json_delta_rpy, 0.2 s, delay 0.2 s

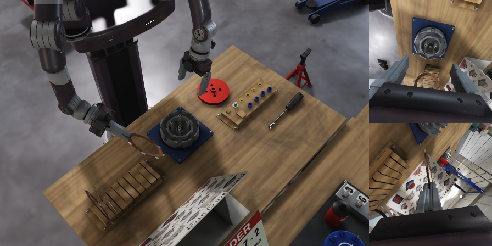R 437 -219 1042, 74 52 -42, -14 73 67, 2. L 425 74 1110, 5 -27 -96, 98 19 0, 94. Base. Camera 1175 -439 2173, -48 30 -82, 56 83 -2

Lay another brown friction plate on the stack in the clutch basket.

{"right": {"position": {"x": -13.4, "y": 42.2, "z": -7.5}, "rotation": {"roll": 9.8, "pitch": 5.0, "yaw": 2.0}, "grip": 0.00}}
